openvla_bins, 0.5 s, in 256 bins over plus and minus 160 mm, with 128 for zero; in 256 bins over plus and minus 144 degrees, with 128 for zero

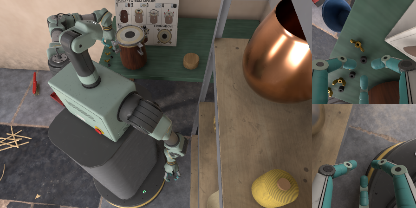R 107 497 1461, 6 83 55, -93 -15 32, 36, tips 0 -26 146, 22 13 147, -22 13 147. L -298 -396 1487, 4 53 84, 56 -71 43, 34, tips 0 25 132, 21 -13 133, -22 -12 133. Base. Camera 1839, -4 -53 -85

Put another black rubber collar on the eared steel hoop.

128 128 128 128 128 128 64 128 128 128 128 128 128 128 128 128 129 134 137 128 128 128 61 128 128 128 128 128 128 128 128 128 128 128 128
